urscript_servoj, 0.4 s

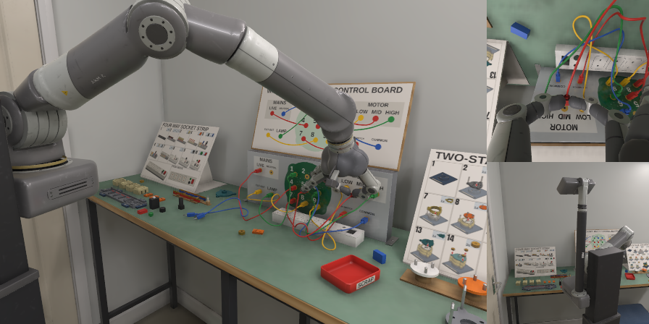R joints 88 58 38 73 -19 41 -149, 474 -657 140, 53 -14 -84, 28 96 2, 4, tips 0 -16 159, 30 126 155, 0 11 160, -30 127 155. Torso joints 823. Base. Camera -404 -715 416, 90 39 -22, 39 -92 -1
servoj([1.5435, 1.0177, 0.6698, 1.2764, -0.3285, 0.7161, -2.6064])
rq_move(248)
set_thumb([0.000, -0.016, 0.159])
set_index([0.030, 0.126, 0.155])
set_middle([0.000, 0.011, 0.160])
set_ring([-0.030, 0.127, 0.155])
set_torso([0.823])
set_base([0.000, 0.000, 0.0000])

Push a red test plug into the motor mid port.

servoj([1.5331, 1.0211, 0.6653, 1.2680, -0.3285, 0.7084, -2.5959])
rq_move(255)
set_thumb([0.000, -0.009, 0.154])
set_index([0.030, 0.126, 0.156])
set_middle([0.000, 0.000, 0.154])
set_base([0.000, 0.000, 0.0003])
